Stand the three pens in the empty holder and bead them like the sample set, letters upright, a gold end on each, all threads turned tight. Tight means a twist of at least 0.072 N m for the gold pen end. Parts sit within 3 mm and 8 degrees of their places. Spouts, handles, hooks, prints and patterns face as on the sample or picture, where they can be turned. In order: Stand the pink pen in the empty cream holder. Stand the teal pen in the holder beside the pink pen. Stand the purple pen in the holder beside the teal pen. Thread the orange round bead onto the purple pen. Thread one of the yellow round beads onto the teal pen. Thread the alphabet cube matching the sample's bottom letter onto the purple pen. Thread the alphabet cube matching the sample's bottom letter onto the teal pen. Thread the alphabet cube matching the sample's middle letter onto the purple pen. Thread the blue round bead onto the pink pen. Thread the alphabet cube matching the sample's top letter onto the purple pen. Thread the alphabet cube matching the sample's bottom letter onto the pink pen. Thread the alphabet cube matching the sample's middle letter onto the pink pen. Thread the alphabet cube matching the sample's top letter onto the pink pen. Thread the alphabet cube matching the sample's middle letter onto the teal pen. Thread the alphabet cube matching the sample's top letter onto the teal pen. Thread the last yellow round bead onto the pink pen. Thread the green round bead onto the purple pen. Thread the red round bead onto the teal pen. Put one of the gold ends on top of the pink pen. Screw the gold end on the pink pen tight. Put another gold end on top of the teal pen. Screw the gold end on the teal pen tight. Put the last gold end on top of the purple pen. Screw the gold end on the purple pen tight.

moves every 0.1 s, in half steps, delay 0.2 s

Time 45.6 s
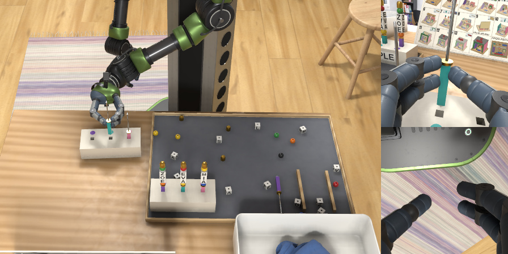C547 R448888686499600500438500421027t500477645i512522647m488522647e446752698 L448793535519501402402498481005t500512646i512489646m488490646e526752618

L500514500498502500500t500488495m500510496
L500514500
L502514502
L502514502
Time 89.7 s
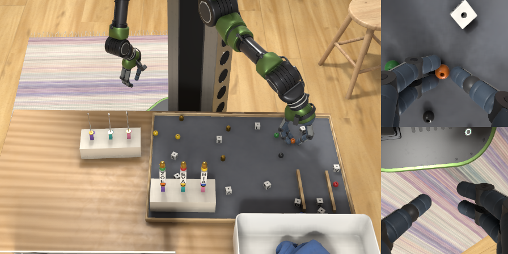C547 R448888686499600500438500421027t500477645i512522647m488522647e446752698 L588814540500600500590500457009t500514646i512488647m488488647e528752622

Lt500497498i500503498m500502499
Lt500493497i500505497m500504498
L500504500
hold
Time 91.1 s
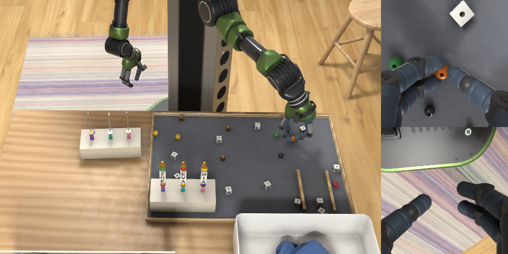C547 R448888686499600500438500421027t500477645i512522647m488522647e446752698 L588810540500600500590500456004t500511646i512490647m488490646e528752622

L491380502500520500500
L478378499500520500500
L459384500500520502500
L435400497502522502500
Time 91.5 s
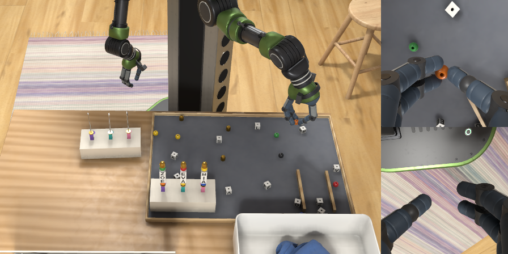C547 R448888686499600500438500421027t500477645i512522647m488522647e446752698 L587790540501600499585499447004t500511646i512490647m488490646e528752622

L413418496502522500500
L393442494502520500500
L381464493500520502500
L377484493500520502500
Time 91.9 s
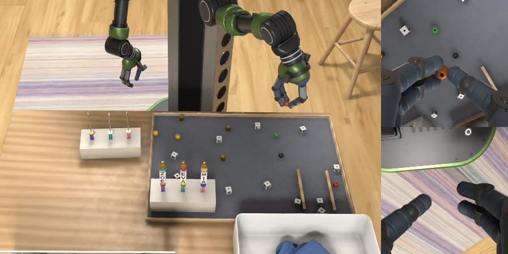C547 R448888686499600500438500421027t500477645i512522647m488522647e446752698 L575772539501600500577499436004t500511646i512490647m488490646e528752622

L375496492500520502500
L373504492500520502500
L373506492500520502500
L373508492500520502500
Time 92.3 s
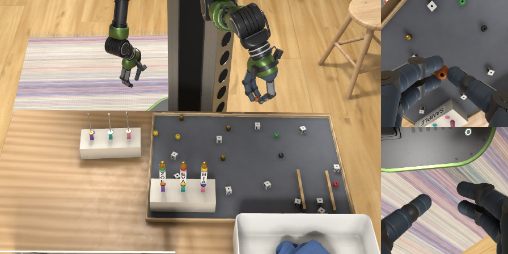C547 R448888686499600500438500421027t500477645i512522647m488522647e446752698 L552768538501600500568499427004t500511646i512490647m488490646e528752627

L373508492500520502500
L371508491500520502500
L371506491500522502500
L371506491502522502500
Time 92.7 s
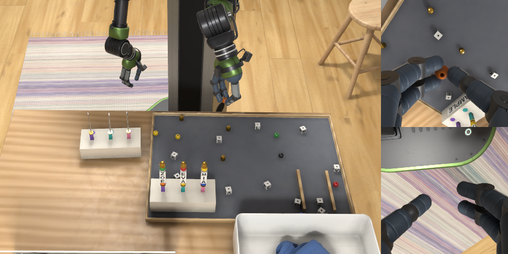C547 R448888686499600500438500421027t500477645i512522647m488522647e446752698 L529769537501600500558499419004t500511646i512490647m488490646e530752628

L373506492502520502500
L373506490500520502500
L373506492500520502500
L373506492500520502500
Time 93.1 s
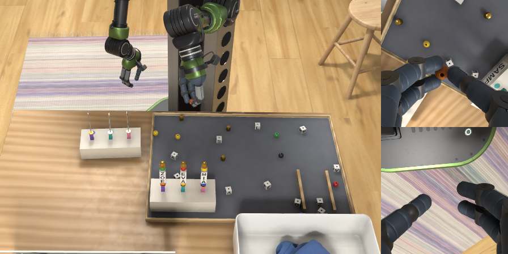C547 R448888686499600500438500421027t500477645i512522647m488522647e446752698 L506770535500600500547500412004t500511646i512490647m488490646e531752622

L373506492500520502500
L373506492500522500500
L373506494502522500500
L373504494502520502500
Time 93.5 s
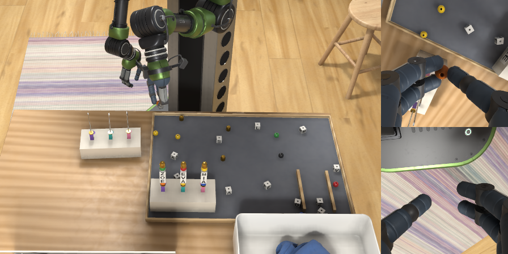C547 R448888686499600500438500421027t500477645i512522647m488522647e446752698 L482771534500600500535499406004t500511646i512490647m488490646e525752613

L375504494500520502500
L375504492500520502500
L375504492500520502500
L379504493500520502500
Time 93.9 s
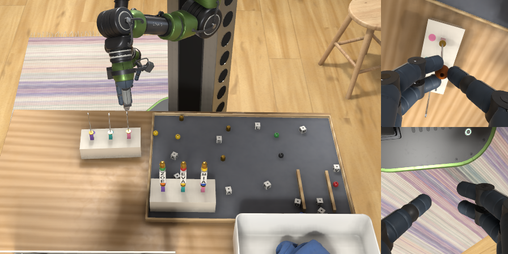C547 R448888686499600500438500421027t500477645i512522647m488522647e446752698 L459771533501600500523500403004t500511646i512490647m488490646e514750605

L389504495500518502500
L411504496500516502500
L437502497500510502500
L467502499500506502500
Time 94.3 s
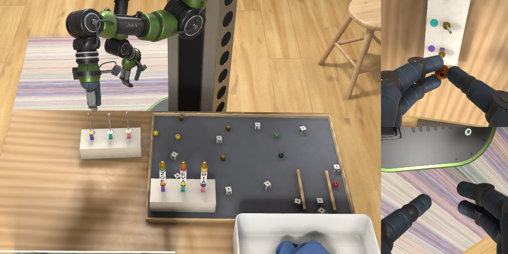C547 R448889686499600500438500421027t500477645i512522647m488522647e446752698 L437772531501600500511500401004t500511646i512490647m488490646e502746598

hold
hold
L502500500
hold
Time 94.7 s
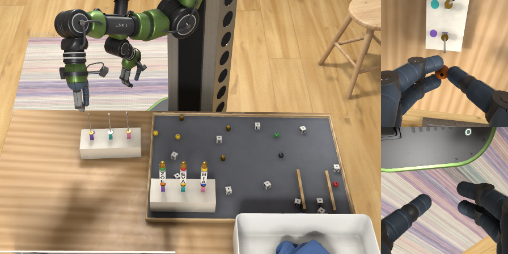C547 R448889686499600500438500421027t500477645i512522647m488522647e446752698 L431772531500600500507500400004t500511646i512490647m488490646e497744596

hold
L506504501
L508508500
L512510500
L512510500
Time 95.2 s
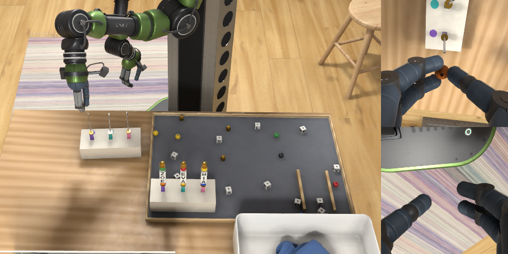C547 R448889686499600500438500421027t500477645i512522647m488522647e446752698 L431773531500600500507500400004t500511646i512490647m488490646e497744596

L512510500
L510510500
L510510500
L510510502
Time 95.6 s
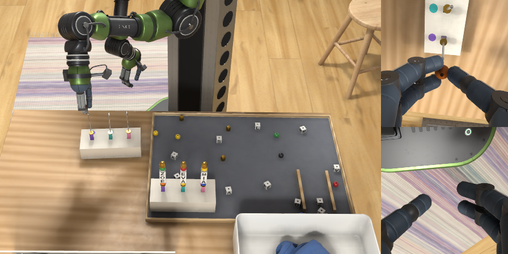C547 R448889686499600500438500421027t500477645i512522647m488522647e446752698 L433774531500600500507500400004t500511646i512490647m488490646e498744597

L508512502
L504512501
L502512500
L502510500
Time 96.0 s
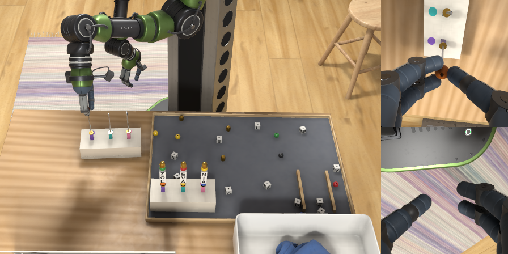C547 R448889686499600500438500421027t500477645i512522647m488522647e446752698 L434776531500600500507500400004t500511646i512490647m488490646e500745598

L502510500
L502510502
hold
hold
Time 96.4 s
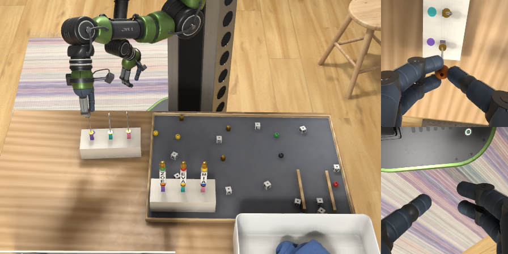C547 R448889686499600500438500421027t500477645i512522647m488522647e446752698 L434778531500600500507500400004t500511646i512490647m488490646e500745598

hold
L502514500
L502528500
L502544500
L502552500
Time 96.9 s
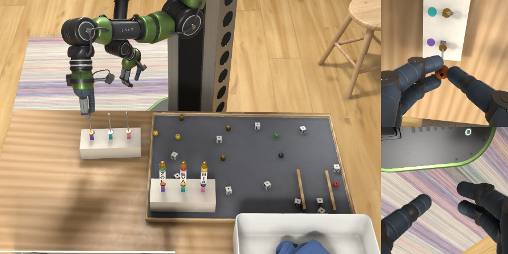C547 R448889686499600500438500421027t500477645i512522647m488522647e446752698 L434779531500600500507500400004t500511646i512490647m488490646e500745598

L502556500
L502556500
L500550500
L502544502
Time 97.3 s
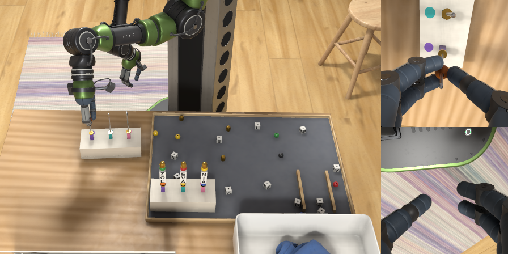C547 R448889686499600500438500421027t500477645i512522647m488522647e446752698 L434787531500600500507500400004t500511646i512490647m488490646e502746599

L502534502
L502526502t500496498i500503499
Lt500499500i500501500m500501500
Lt500501500i500499500m500499500
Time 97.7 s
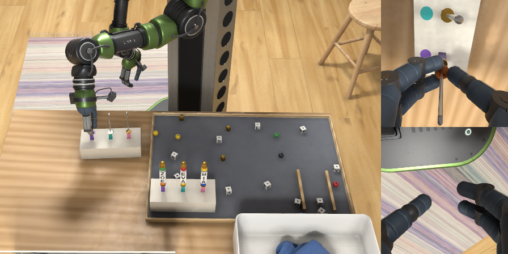C547 R448889686499600500438500421027t500477645i512522647m488522647e446752698 L434796531500600500507500400004t500511646i512490647m488490646e502746599

Lt500502500i500498500m500498500
L502502500t500503500i500497500m500496500
Lt500504500i500496500m500495500
Lt500506500i500493500m500494500
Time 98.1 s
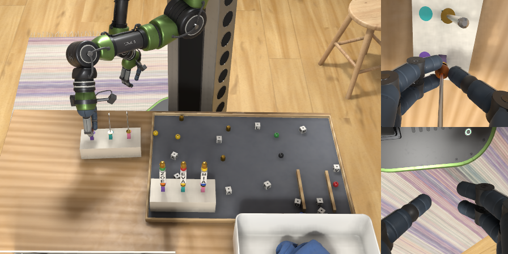C547 R448889686499600500438500421027t500477645i512522647m488522647e446752698 L434797531500600500507500400007t500513646i512489647m488488647e503746600

hold
hold
hold
hold
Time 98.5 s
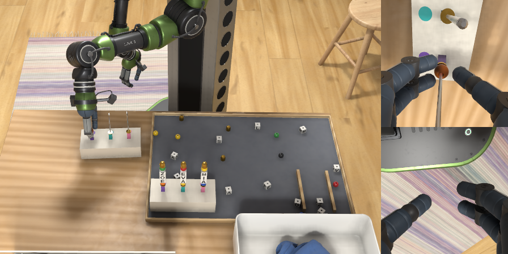C547 R448889686499600500438500421027t500477645i512522647m488522647e446752698 L434797531500600500507500400018t500518646i512483647m488483647e503746600

hold
L500486502
L500470502
L500444502
L502424502
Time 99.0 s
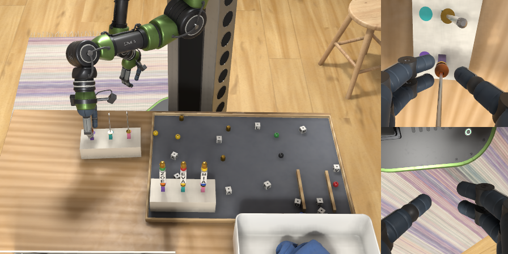C547 R448889686499600500438500421027t500477645i512522647m488522647e446752698 L434796531500600500507500400021t500519646i512481647m488482647e503746600

L502410502
L504408503500498500500
L514412503500490500500
L529422506500480500500
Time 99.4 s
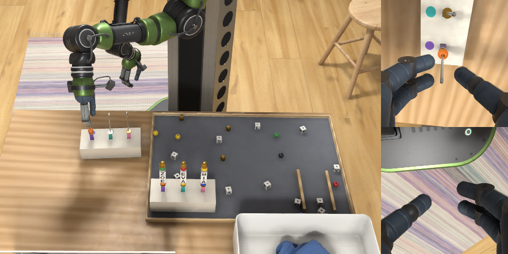C547 R448889686499600500438500421027t500477645i512522647m488522647e446752698 L434782531500600500507500400021t500519646i512481647m488482647e501746599

L563450513500470498500
L592480519500462498500
L616504522500458498500
L622514523500456500500
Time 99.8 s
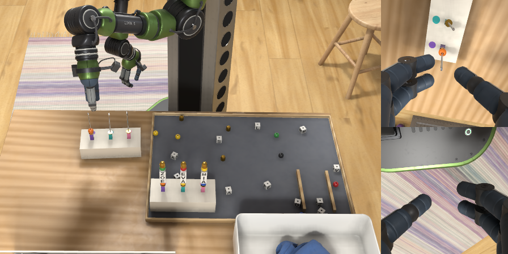C547 R448889686499600500438500421027t500477645i512522647m488522647e446752698 L441770532500600500520500402021t500519646i512481647m488482647e501746598

L622520523500458500500
L622522523500458500500
L619522525500458498500
L619526525500456498500
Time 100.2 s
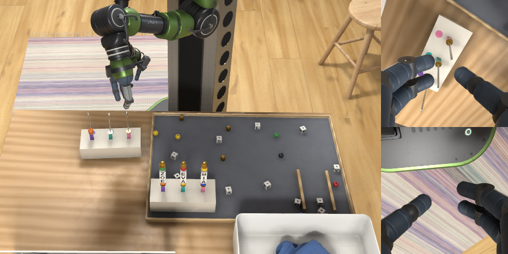C547 R448888686499600500438500421027t500477645i512522647m488522647e446752698 L463772536499600500546500411021t500519646i512481647m488482647e513750604

L615536524500456498500
L610552523502456498500
L594572520500458498500
L578588516500458500500
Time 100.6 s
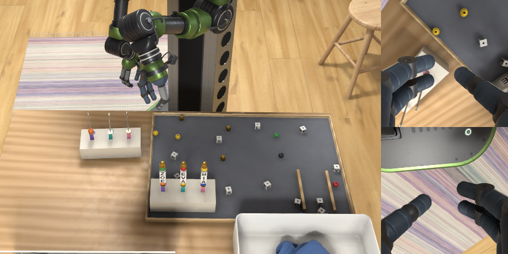C547 R448888686499600500438500421027t500477645i512522647m488522647e446752698 L484777540500600500568500427021t500519646i512481647m488482647e524752613

L555600511500460500500
L535602507500462500500
L518586504500472498500
L507562504500484498500
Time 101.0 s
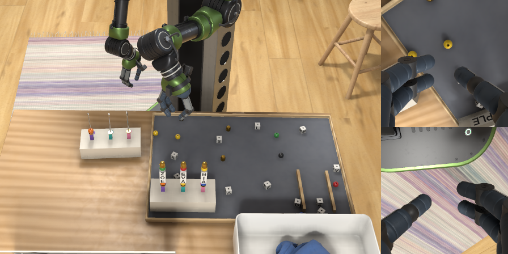C547 R448888686499600500438500421027t500477645i512522647m488522647e446752698 L497793542499600500585501447021t500519646i512481647m488482647e531752621

L502534500498492500500
hold
hold
hold
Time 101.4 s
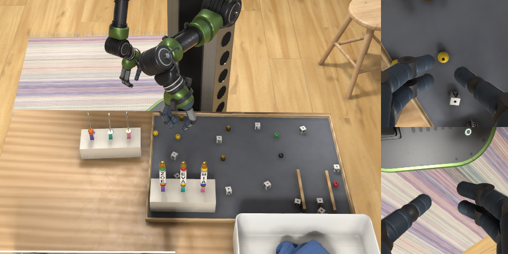C547 R448888686499600500438500421027t500477645i512522647m488522647e446752698 L499803542500600500590500457021t500519646i512481647m488482647e531752622

L500514502
L500528500500502500500
L500544500
L502550500
L502546500
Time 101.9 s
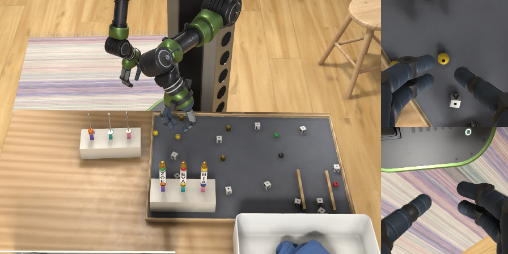C547 R448888686499600500438500421027t500477645i512522647m488522647e446752698 L499805542500600500590500456021t500519646i512481647m488482647e531752622

L502536500500500500500
L500522500
hold
hold
